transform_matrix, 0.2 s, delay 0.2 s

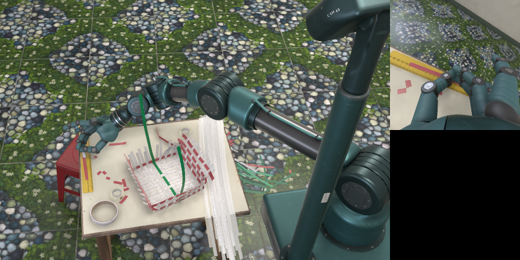R 542 698 46, -12 81 -57, 89 35 31, 0, tips 0 -6 144, 35 78 145, 12 2 147, -12 0 146, -35 78 145. Camera -636 563 1339, 67 -14 -73, -18 -98 2
matrix: -0.449 0.886 -0.119 0.542 0.470 0.347 0.812 0.698 0.760 0.309 -0.572 0.046; gripper: 0.000; thumb: 0.000 -0.006 0.144; index: 0.035 0.078 0.145; middle: 0.012 0.002 0.147; ring: -0.012 0.000 0.146; little: -0.035 0.078 0.145

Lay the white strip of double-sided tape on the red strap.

matrix: -0.514 0.849 -0.120 0.545 0.440 0.381 0.813 0.699 0.736 0.365 -0.570 0.035; thumb: 0.000 -0.001 0.142; index: 0.035 0.077 0.145; middle: 0.012 -0.004 0.145; ring: -0.012 -0.004 0.144
